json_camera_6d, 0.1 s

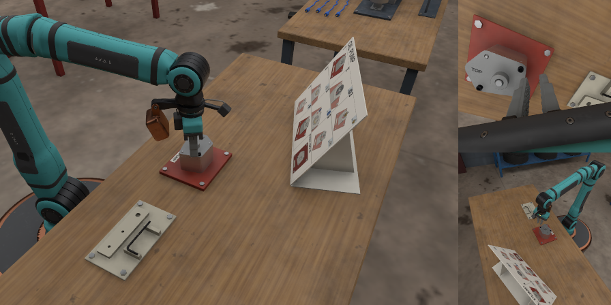R -95 -8 1074, -1 78 63, 13 63 -77, 17. Camera 815, 1 -75 -66
{"arm": {"position": [-0.095, -0.008, 1.074], "rotation": [0.991, -0.076, 0.108, 0.131, 0.627, -0.768], "gripper": 0.017}}

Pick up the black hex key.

{"arm": {"position": [-0.135, 0.029, 1.032], "rotation": [0.931, -0.233, 0.281, 0.361, 0.489, -0.794], "gripper": 0.017}}
